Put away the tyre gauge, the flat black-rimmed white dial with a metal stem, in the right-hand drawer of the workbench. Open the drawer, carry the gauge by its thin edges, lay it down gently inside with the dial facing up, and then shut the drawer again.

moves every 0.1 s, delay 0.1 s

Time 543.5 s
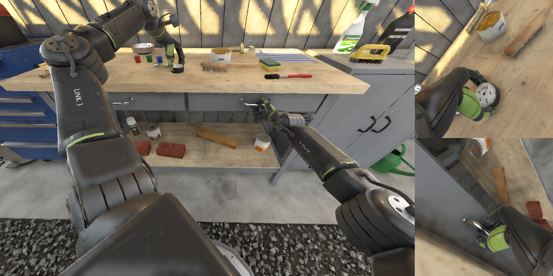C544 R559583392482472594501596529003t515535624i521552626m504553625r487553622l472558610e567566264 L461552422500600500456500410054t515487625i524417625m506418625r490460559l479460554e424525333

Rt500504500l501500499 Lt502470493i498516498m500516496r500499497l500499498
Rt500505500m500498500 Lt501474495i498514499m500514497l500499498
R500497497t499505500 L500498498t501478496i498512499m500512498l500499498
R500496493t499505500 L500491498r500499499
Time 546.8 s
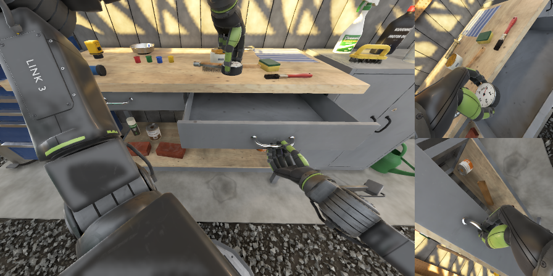C544 R557583326482472594501596529000t515544623i521556627m504549625r486556624l472556609e608582216 L514537362500600500456500410055t515487624i524417625m506418625r490457556l478458551e430500318

Rt500495500i500502499m499504499r500505500l500505500 L500544499
Rt500484501i500512498m499515499r500510498l500514500 L500545499
Rt500488501i500512497m499517499r501510498l501512499 L500547498
R500500497t500492501i500507499m501513500r501505498l501507499 L500547498
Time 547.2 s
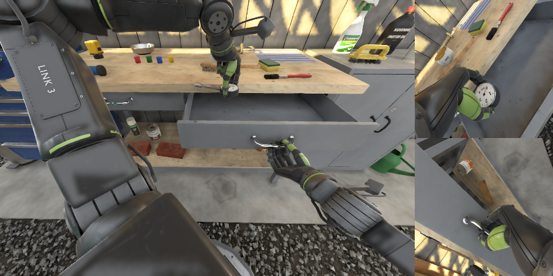C544 R557582326482471594501596529018t515531623i521566625m502563624r486566623l472568609e608582216 L514560362500600500456500410055t515487624i524417625m506418625r490457556l478458551e428506323

R501501493i500500501m502503501r501500499l501500500 L500545499
R502502489t500499501m502498501 L500544499
R502502486i500498500 L500538499
R502502485t500499500l500499500 L500531499
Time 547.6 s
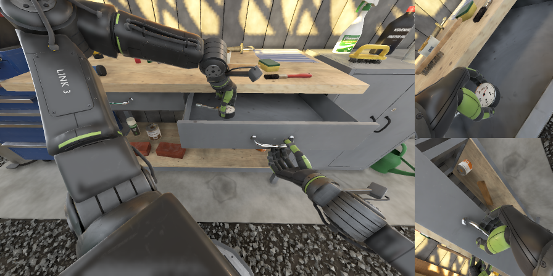C544 R557584322482472594501596529022t515529624i521566626m504566625r487567622l472569609e609583212 L514580362500600500456500410055t515487624i524417625m506418625r490457556l478458551e430510328

R502502486 L500521499
R502502490t500505500i500495500m500495500r500495500l500495500 L500513499
R501500495t500504500i500496500 L500509499
R500499498t500504500i500495500m500495500r500495500l500495500 L500508499
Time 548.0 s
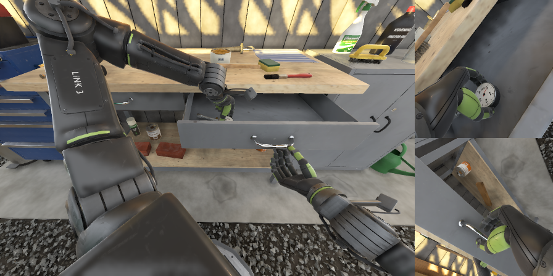C544 R558585318482472594501596529015t515532624i521562625m504562625r487563622l472564609e609584208 L514588362500600500455500410055t515487624i524417625m506418625r490457556l478458551e432512330

Rt500504500i500495500m500495500r500494500l500495500 L500508499
Ri500495500m500495500r500495500l500495500 L500507499
Rt500504500i500495500m500495500r500494500l500495500
Rt500504500i500495500m500495500r500494500l500495500
